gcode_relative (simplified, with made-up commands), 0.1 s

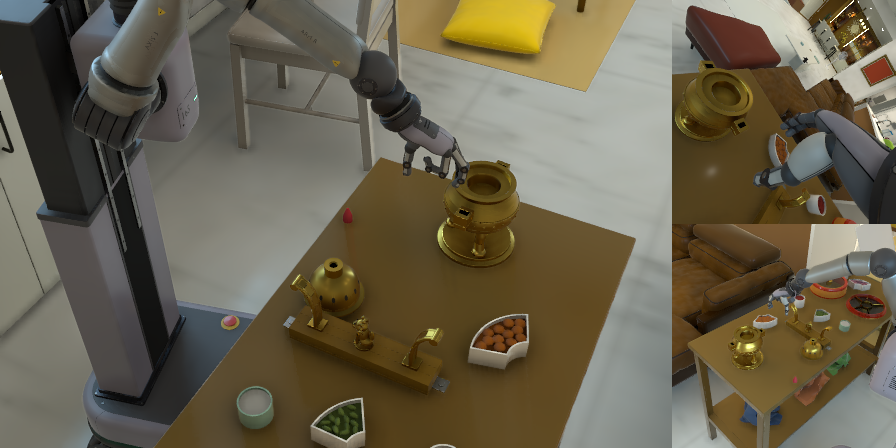R 573 -99 237, 0 0 -100, 100 -4 0, 67, tips 13 0 105, 20 80 105, 5 79 105, -8 34 56. Base. Camera 670 -1101 1071, -18 70 -69, 97 24 -1

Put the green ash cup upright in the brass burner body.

G91 G1 X-11.4 Y-19.6 Z-8.3 A0.0 B-0.1 C-3.3 S58.3
M100 (thumb) 0.0 5.6 0.8
M100 (index) 0.0 -2.1 1.0
M100 (middle) 0.0 -2.4 0.0
